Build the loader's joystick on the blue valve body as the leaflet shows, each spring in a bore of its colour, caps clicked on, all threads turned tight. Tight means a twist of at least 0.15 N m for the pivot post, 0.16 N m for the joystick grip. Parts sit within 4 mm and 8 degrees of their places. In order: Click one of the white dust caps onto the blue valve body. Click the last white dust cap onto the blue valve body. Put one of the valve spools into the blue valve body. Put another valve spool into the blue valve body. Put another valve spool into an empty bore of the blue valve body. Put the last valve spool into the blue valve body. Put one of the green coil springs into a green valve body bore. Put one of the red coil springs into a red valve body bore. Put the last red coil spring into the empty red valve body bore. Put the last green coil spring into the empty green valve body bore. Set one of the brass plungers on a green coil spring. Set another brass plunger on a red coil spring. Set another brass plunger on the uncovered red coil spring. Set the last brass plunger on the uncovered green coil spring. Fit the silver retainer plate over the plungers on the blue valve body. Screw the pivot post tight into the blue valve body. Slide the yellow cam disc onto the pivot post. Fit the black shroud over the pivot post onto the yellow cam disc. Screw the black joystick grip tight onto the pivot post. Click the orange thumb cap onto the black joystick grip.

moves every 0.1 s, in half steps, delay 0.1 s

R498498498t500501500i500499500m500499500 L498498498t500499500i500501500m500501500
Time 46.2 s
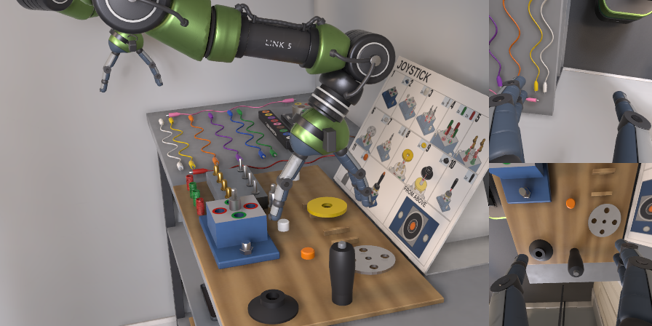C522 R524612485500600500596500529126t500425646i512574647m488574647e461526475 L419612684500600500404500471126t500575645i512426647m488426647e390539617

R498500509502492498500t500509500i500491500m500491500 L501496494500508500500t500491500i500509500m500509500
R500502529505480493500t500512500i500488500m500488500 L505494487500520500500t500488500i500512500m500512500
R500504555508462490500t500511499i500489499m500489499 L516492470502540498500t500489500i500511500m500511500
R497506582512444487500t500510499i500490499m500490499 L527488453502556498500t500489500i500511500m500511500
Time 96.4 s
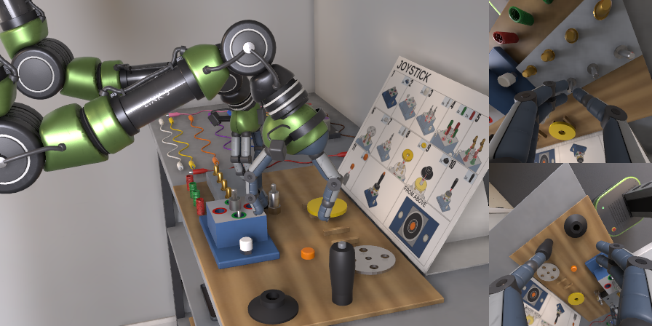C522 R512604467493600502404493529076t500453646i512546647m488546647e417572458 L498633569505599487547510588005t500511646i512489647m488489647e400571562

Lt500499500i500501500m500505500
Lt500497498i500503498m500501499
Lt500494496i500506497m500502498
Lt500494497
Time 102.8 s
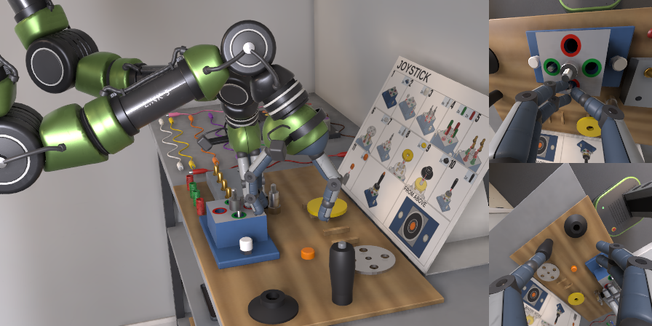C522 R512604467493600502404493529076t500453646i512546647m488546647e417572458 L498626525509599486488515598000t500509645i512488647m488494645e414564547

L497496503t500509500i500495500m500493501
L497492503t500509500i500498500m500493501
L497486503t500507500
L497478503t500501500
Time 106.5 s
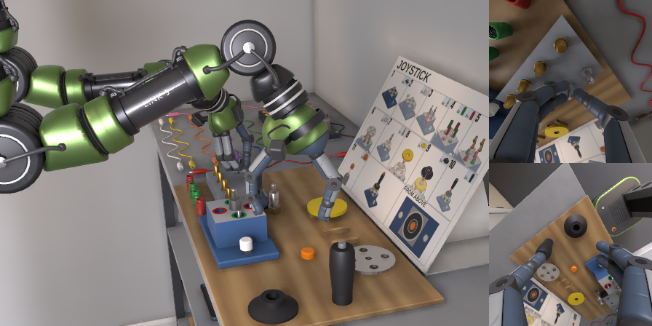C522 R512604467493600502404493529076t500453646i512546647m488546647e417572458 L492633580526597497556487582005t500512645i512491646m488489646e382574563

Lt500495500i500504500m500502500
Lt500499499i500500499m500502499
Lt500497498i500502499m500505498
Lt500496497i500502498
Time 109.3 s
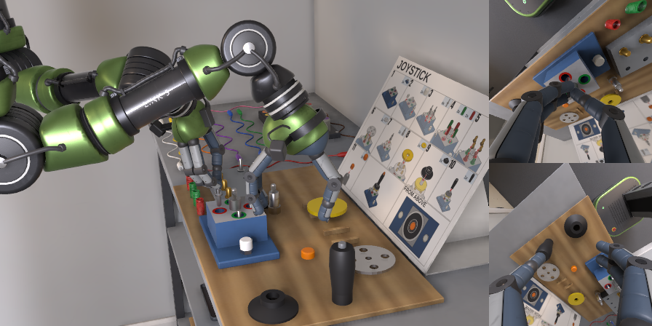C522 R512604467493600502404493529076t500453646i512546647m488546647e417572458 L480617523527596497545490589000t500508645i512497645m488491647e385573557

L499500496
hold
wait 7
L498502501
L498506501501500502500
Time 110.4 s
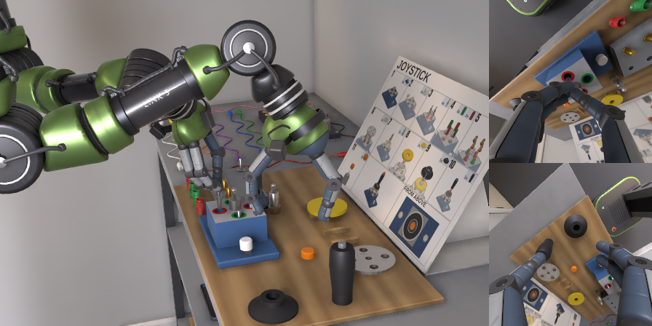C522 R512604467493600502404493529076t500453646i512546647m488546647e417572458 L481617522527596497545490589000t500508645i512497645m488491647e386573556

L498508501
L498510501
L498512501
L498512501
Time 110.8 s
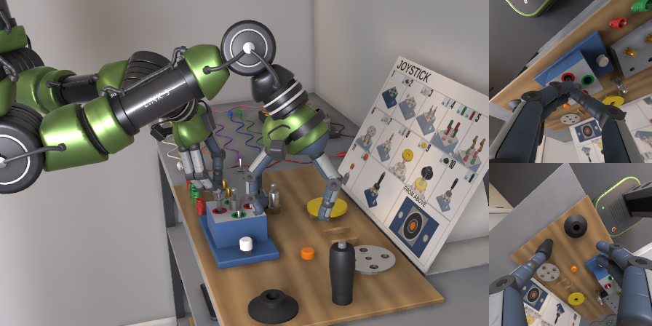C522 R512604467493600502404493529076t500453646i512546647m488546647e417572458 L481618522526597497545491589000t500508645i512497645m488491647e386573556

L498512501
L496512501
L496512501
L498512501
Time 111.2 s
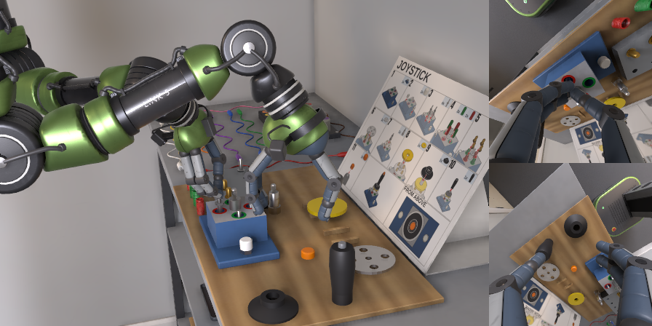C522 R512604467493600502404493529076t500453646i512546647m488546647e417572458 L481620522526597497545491589000t500508645i512497645m488491647e386573556

L498512501
L498514501
L498514501
L498514501
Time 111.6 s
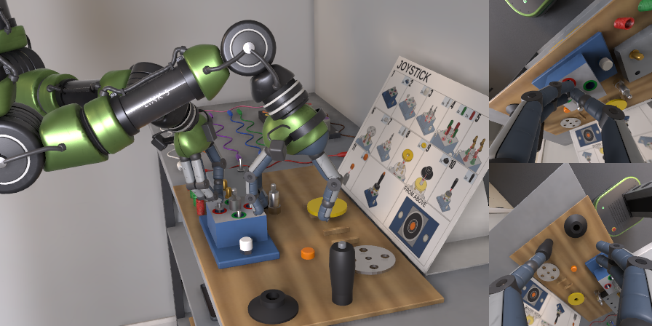C522 R512604467493600502404493529076t500453646i512546647m488546647e417572458 L481623522526597497545491589000t500508645i512497645m488491647e386573556

L498510501
L498508501
L498506501
hold
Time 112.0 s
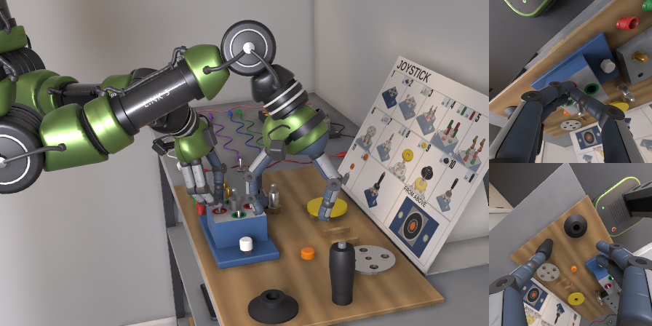C522 R512604467493600502404493529076t500453646i512546647m488546647e417572458 L481625522526597497545491589000t500508645i512497645m488491647e386573556

hold
hold
Lt500498500m500506498
Lt500499500m500502499
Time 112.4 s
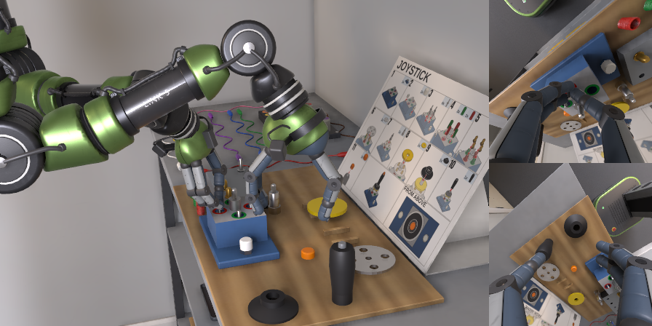C522 R512604467493600502404493529076t500453646i512546647m488546647e417572458 L481626522526597497545491589000t500508645i512497645m488491647e386573556

Lt500501500i500499500m500499500
Lt500502499i500497500m500498500
Lt500503499i500496500m500497499
Lt500504500i500495501m500496500
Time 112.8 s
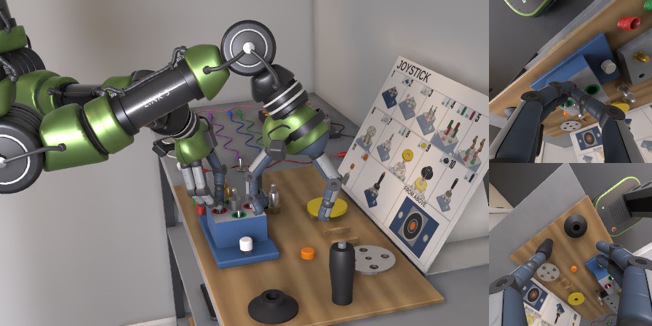C522 R512604467493600502404493529076t500453646i512546647m488546647e417572458 L481626522526597497545491589000t500510645i512496645m488489647e386573556

L498496501t500505501i500491501m500495500
L496492501t500504501i500492501m500497500
L496484501t500503500i500494501
L497480505t500502500
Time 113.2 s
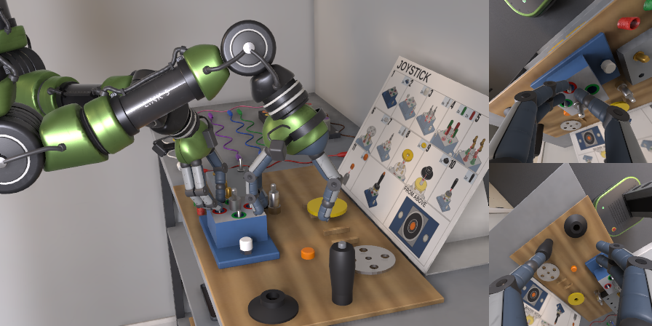C522 R512604467493600502404493529076t500453646i512546647m488546647e417572458 L481625522526597497545491589011t500515645i512488646m488485647e386573556

L500474516500504500500
L504472536500508500500i500499500
L507474562502512499500
L510478587502514499500
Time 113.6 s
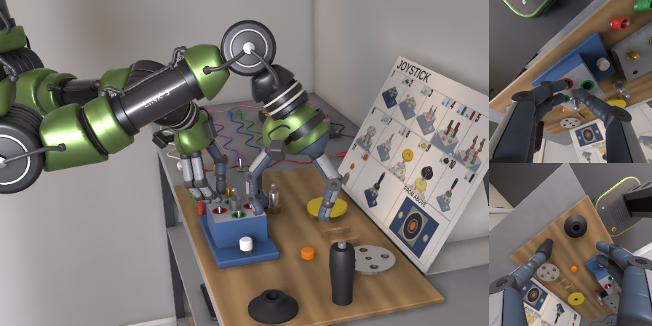C522 R512604467493600502404493529076t500453646i512546647m488546647e417572458 L481621524526597497547491588014t500516645i512485646m488485646e385573557

L511486607502516499500
L512492619502516499500
L514498625502516499500
L514500627503516497500
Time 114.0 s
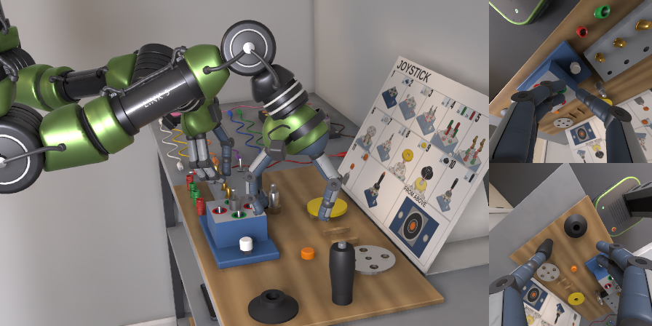C522 R512604467493600502404493529076t500453646i512546647m488546647e417572458 L483619540525597495554490583015t500516645i512485646m488485646e380574561

L514504627503518497500
L514506625503518497500
L514510625501518498500
L516512624501516498500
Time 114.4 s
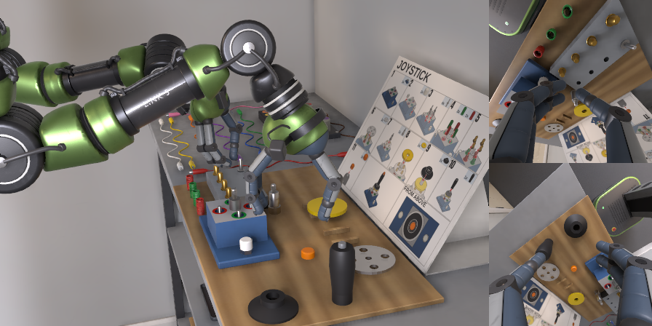C522 R512604467493600502404493529076t500453646i512546647m488546647e417572458 L486620561525597493563489577015t500516645i512485646m488485646e376574563

L515518622504516499500
L513520615504516499500
L510526595504516499500
L506532573503514497500
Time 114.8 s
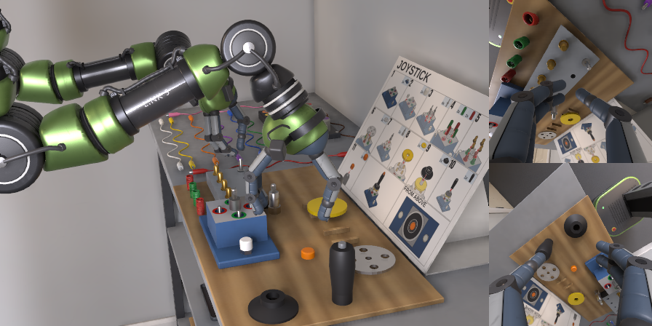C522 R512604467493600502404493529076t500453646i512546647m488546647e417572458 L489622581524597492570489571015t500516645i512485646m488485646e377574563

L504536543
L500538521
L498534507
L498530501500500500500
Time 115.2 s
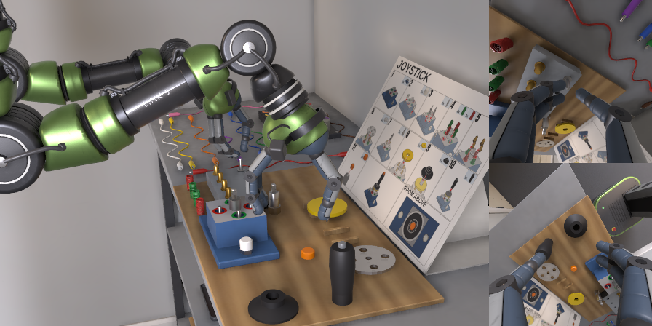C522 R512604467493600502404493529076t500453646i512546647m488546647e417572458 L490628591525596491574487566015t500516645i512485646m488485646e379574563

L498520499
L499514498
L498508501
hold
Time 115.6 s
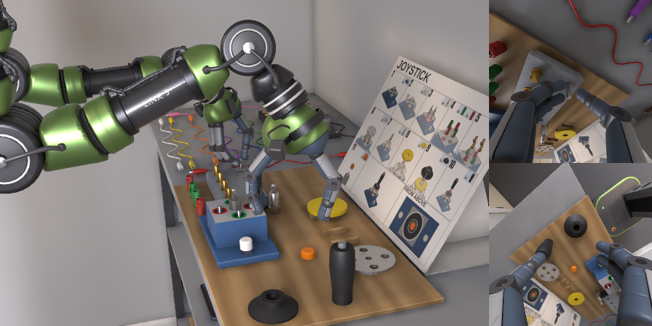C522 R512604467493600502404493529076t500453646i512546647m488546647e417572458 L490632591525596491574487566015t500516645i512485646m488485646e379574563

hold
L498500499
hold
hold
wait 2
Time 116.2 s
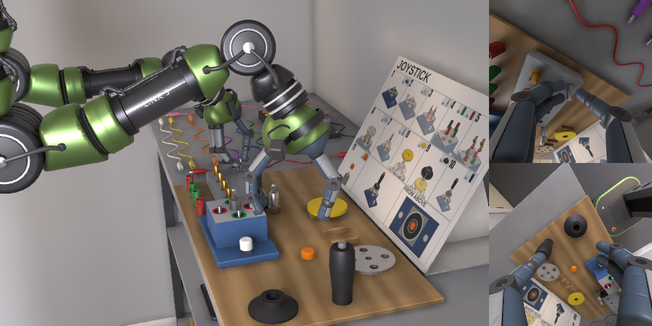C522 R512604467493600502404493529076t500453646i512546647m488546647e417572458 L490633591525596491574487566015t500516645i512485646m488485646e379574563

hold
Lt500495500i500504500m500504500
hold
L498496499t500495500i500505500m500505500
Lt500495500i500505500m500505500
Lt500495500i500505500m500505500
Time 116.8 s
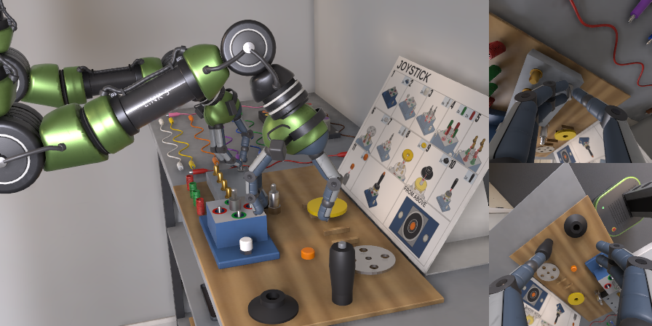C522 R512604467493600502404493529076t500453646i512546647m488546647e417572458 L490633591525596491574487566005t500511645i512489646m488489647e379574563

Lt500495500i500505500m500505500
Lt500499500i500501500m500501500
L498500501t500497498i500501499m500504498
Lt500494497i500502498m500506497
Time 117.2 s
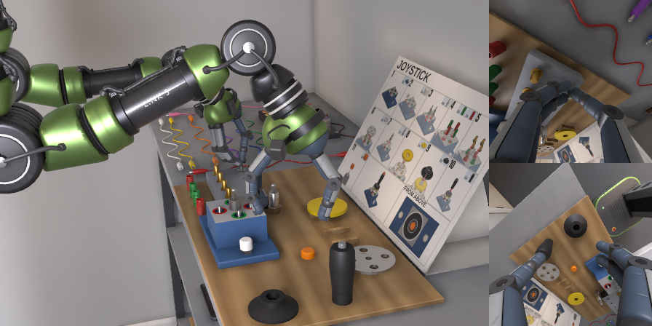C522 R512604467493600502404493529076t500453646i512546647m488546647e417572458 L490633591525596491574487566000t500509646i512493647m488490648e379574563

hold
Li500503499
Li500502500m500507498
hold
Lm500507497
L498498499
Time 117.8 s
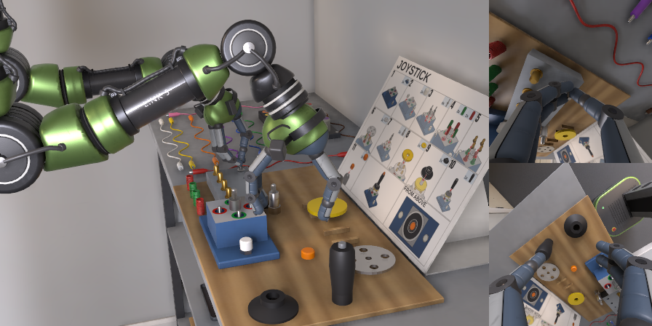C522 R512604467493600502404493529076t500453646i512546647m488546647e417572458 L490633591525596491574487566000t500507645i512496645m488491647e379574563

L498490499
L498478499
L498462501
L499452496500502500500
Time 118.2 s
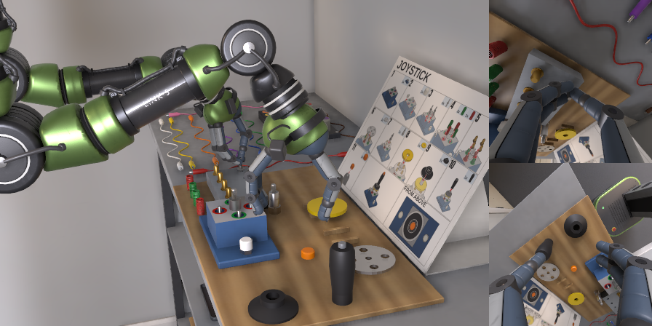C522 R512604467493600502404493529076t500453646i512546647m488546647e417572458 L490632590525596491574487566000t500507645i512496645m488491647e379574563

L497446476500510500500
L498446449498520501500
L495452416498528501500
L495460391499534502500
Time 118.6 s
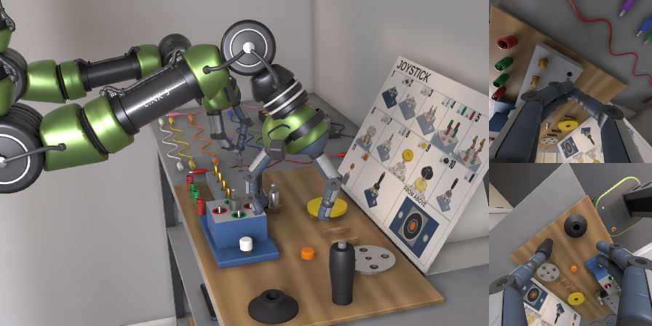C522 R512604467493600502404493529076t500453646i512546647m488546647e417572458 L490624587524596490577487563000t500507645i512496645m488491647e378574563

L492468375499536502500
L493474369496536501500
L492480367496536501500
L492484367496536501500
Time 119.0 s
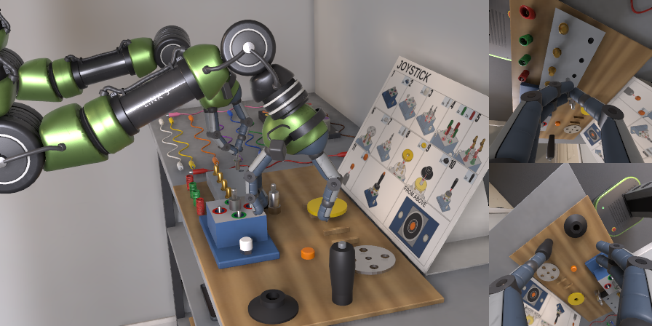C522 R512604467493600502404493529076t500453646i512546647m488546647e417572458 L489618568521597485588489546000t500507645i512496645m488491647e376574563

L493488369496536501500
L494490373496534501500
L494494390496532501500
L495500408497528503500
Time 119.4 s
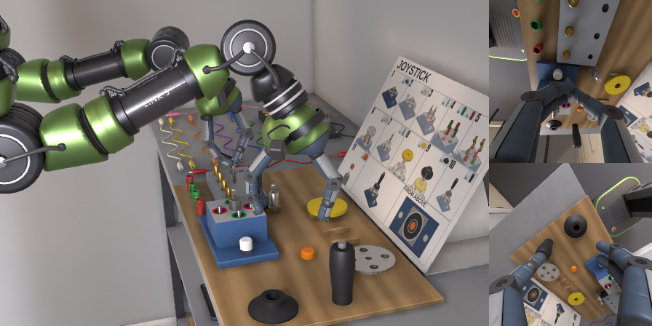C522 R512604467493600502404493529076t500453646i512546647m488546647e417572458 L488616546516597480595490528000t500507645i512496645m488491647e377574563

L494504435497522503500
L497506459498516501500
L498504478498510501500
hold
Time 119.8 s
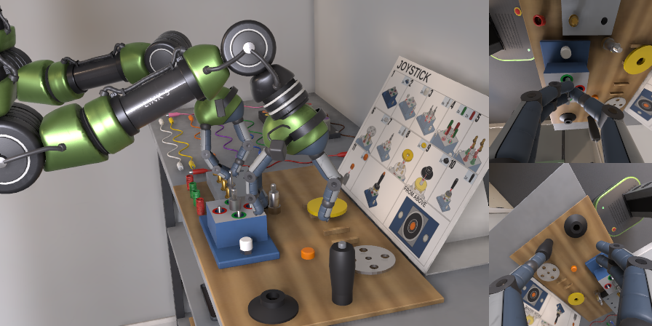C522 R512604467493600502404493529076t500453646i512546647m488546647e417572458 L488616533512597477599491514000t500507645i512496645m488491647e379574562

L497500497
hold
hold
hold
hold
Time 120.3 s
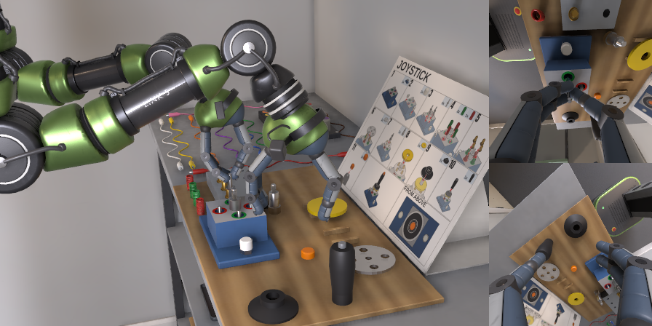C522 R512604467493600502404493529076t500453646i512546647m488546647e417572458 L487617532511596476599492512000t500507645i512496645m488491647e380574562

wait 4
L498502499
L499506498503500497500
L499508498
L498510499
L498512499
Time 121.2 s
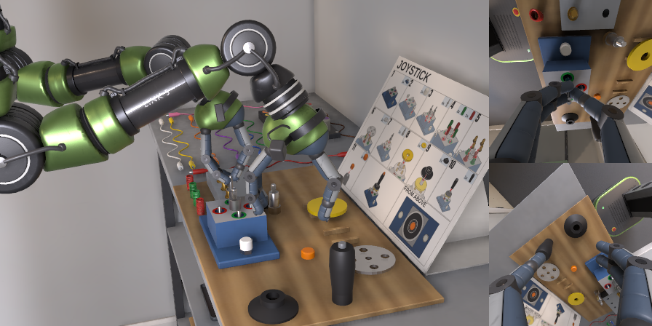C522 R512604467493600502404493529076t500453646i512546647m488546647e417572458 L488618532512597477599490512000t500507645i512496645m488491647e379574562

L498512501
L498512501
L498512501
L498514501
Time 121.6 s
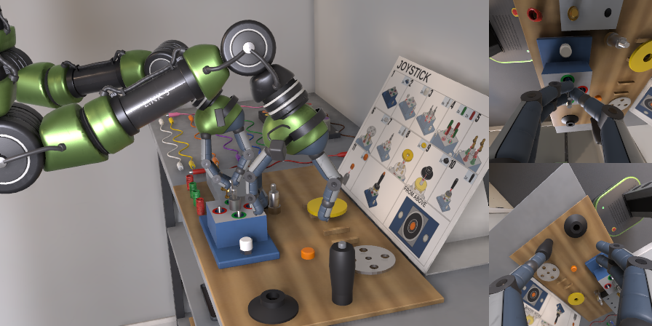C522 R512604467493600502404493529076t500453646i512546647m488546647e417572458 L488620532512597477599490512000t500507645i512496645m488491647e379574562

L498514501
L498512501
L498512501
L498512501
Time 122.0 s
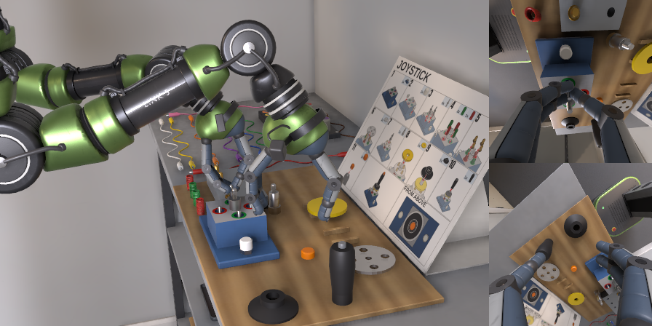C522 R512604467493600502404493529076t500453646i512546647m488546647e417572458 L488623532512597477599490512000t500507645i512496645m488491647e379574562

L498512501t500496499m500508497
L498512501
L498510501
hold
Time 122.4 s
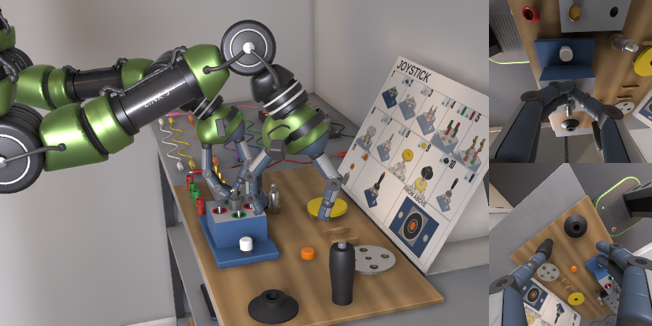C522 R512604467493600502404493529076t500453646i512546647m488546647e417572458 L488625532512597477599490512000t500508646i512496645m488491647e379574562

hold
hold
L498500499
hold
hold
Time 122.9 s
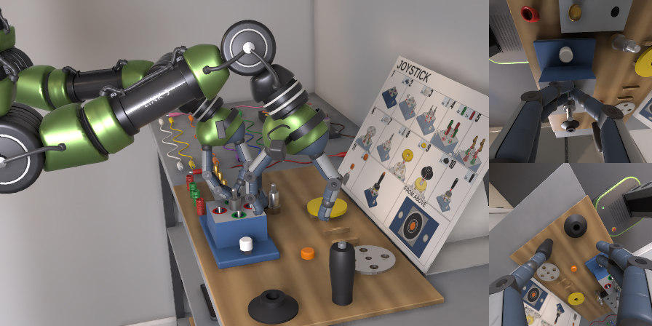C522 R512604467493600502404493529076t500453646i512546647m488546647e417572458 L488625532512597477599490512000t500508646i512496645m488491647e379574562

Lt500497499m500506498
Lt500499499m500502499
Lt500501500i500499500m500499500
Lt500502500i500497500m500498500
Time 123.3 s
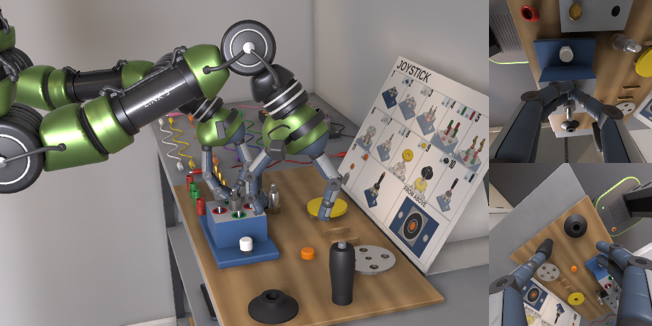C522 R512604467493600502404493529076t500453646i512546647m488546647e417572458 L488626532512597477599490512000t500508646i512496645m488491647e379574562

Lt500503500i500496500m500497500
Lt500504500i500495500m500496499
L496494501t500512500i500487501m500489500
L496490501i500488501m500492500
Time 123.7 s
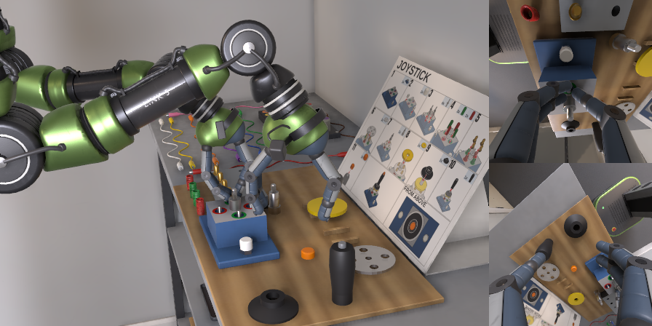C522 R512604467493600502404493529076t500453646i512546647m488546647e417572458 L488626531512597477599490512004t500511646i512493645m488487647e379574562

L498484501t500507500i500490501
L497480503501498502500
L491474513505490503500
L482472526508480508500
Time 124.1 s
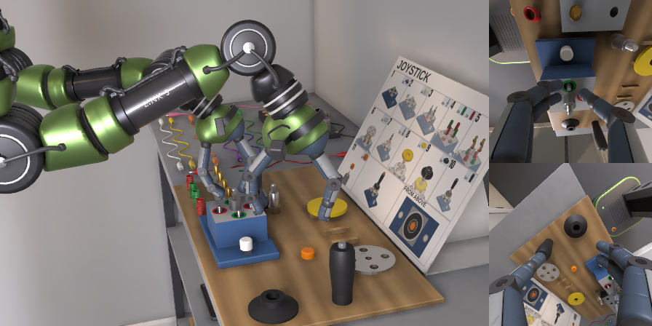C522 R512604467493600502404493529076t500453646i512546647m488546647e417572458 L487624532512597477599490512024t500521646i512481646m488480647e379574562

L468482548512468513500
L457494568516460519500
L447512585517454522500
L443524593515452525500
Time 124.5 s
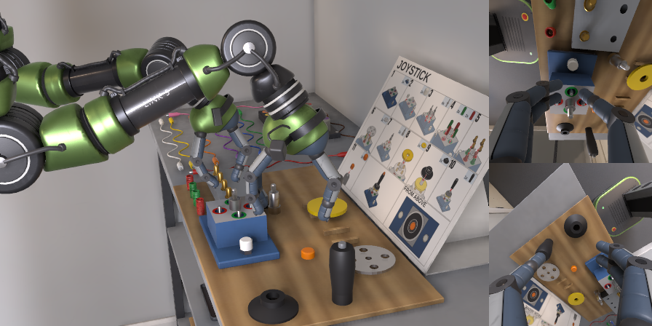C522 R512604467493600502404493529076t500453646i512546647m488546647e417572458 L483621538509598485596496527025t500521646i512480646m488480647e377574562

L441538595513450525500
L444546590513452525500
L454550573510458522500
L467552553507466519500
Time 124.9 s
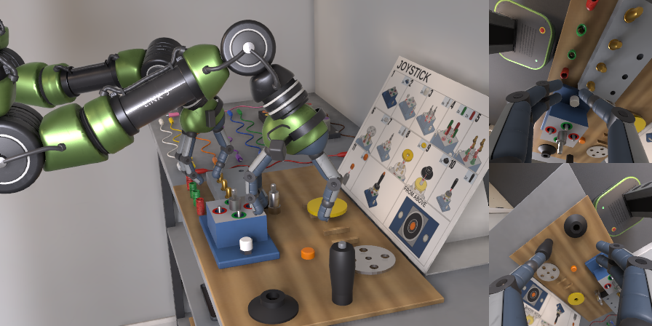C522 R512604467493600502404493529076t500453646i512546647m488546647e417572458 L474626554498600493585506552025t500521646i512480646m488480647e375574563

L480552533506478513500
L490548515504488507500
L495538505
L498526501
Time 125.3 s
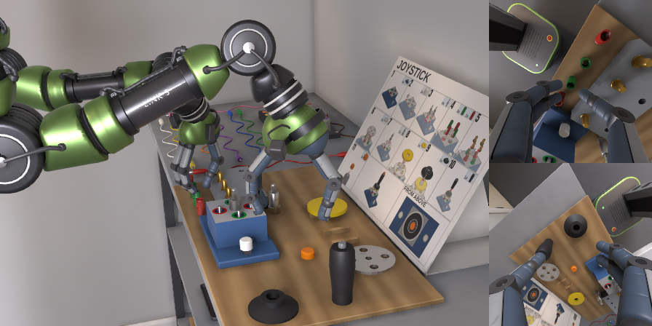C522 R512604467493600502404493529076t500453646i512546647m488546647e417572458 L470635561490599496575511565025t500521646i512480646m488480647e376574563

L498516499
hold
hold
L498500501
